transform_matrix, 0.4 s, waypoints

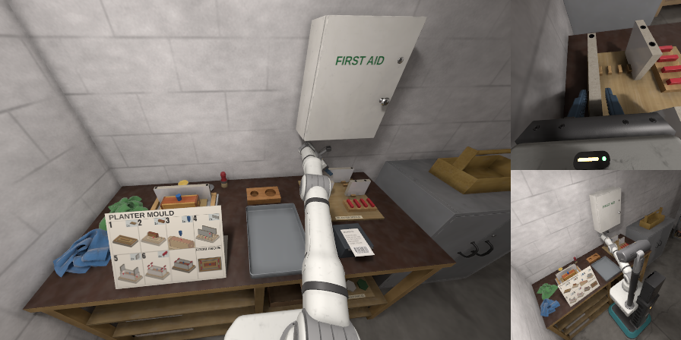R 792 -368 98, -2 -73 -68, -100 3 0, 35. Base. Head -5 36. Camera 11 142 704, 81 -7 -59, -9 -100 0
matrix: -0.016 -1.000 -0.022 0.792 -0.681 0.027 -0.732 -0.368 0.732 0.003 -0.681 0.098; gripper: 0.035
base: 0.000 0.000 0.000
head: -0.086 0.627

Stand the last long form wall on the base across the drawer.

matrix: -0.017 -1.000 -0.021 0.792 -0.680 0.027 -0.733 -0.368 0.733 0.002 -0.680 0.098; gripper: 0.000
